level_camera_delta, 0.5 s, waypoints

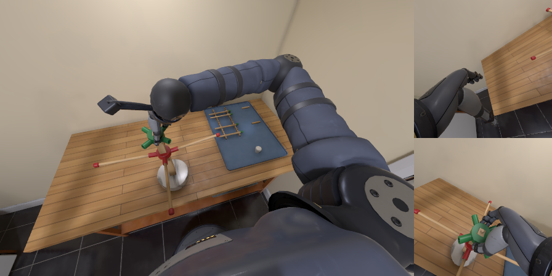R -163 338 287, -25 96 -9, -34 0 94, 48, tips 17 13 125, 21 77 126, 4 75 126, -10 40 66, -21 39 60. L -519 273 48, 0 100 0, 42 0 -91, 96, tips 15 12 123, 21 -106 124, 4 -106 125, -13 -107 122, -28 -104 102. Base. Camera 666, 0 78 62, 100 0 0

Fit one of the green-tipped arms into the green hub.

R512458505500500500519t499493499i502511499m501513499r500500500l500500500 L500500500 B500500500
